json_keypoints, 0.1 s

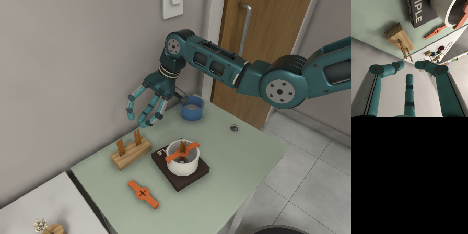R 664 37 124, 24 70 -67, -29 71 64, 28, tips 0 -22 152, 19 11 152, -19 11 152. Camera 350 416 558, 34 -67 -66, -89 -46 1
{"arm": {"points": [635.5, -47.7, 204.5, 671.0, 19.8, 108.8, 657.3, 53.6, 139.5], "thumb": [0.0, -22.3, 152.5], "index": [19.1, 11.0, 152.0], "middle": [-19.1, 11.0, 152.0]}}

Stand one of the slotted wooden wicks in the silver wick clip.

{"arm": {"points": [636.3, -43.8, 186.7, 671.9, 23.5, 91.0, 658.1, 57.6, 121.8], "thumb": [0.0, -22.2, 152.5], "index": [19.5, 11.1, 152.2], "middle": [-19.5, 11.1, 152.2]}}
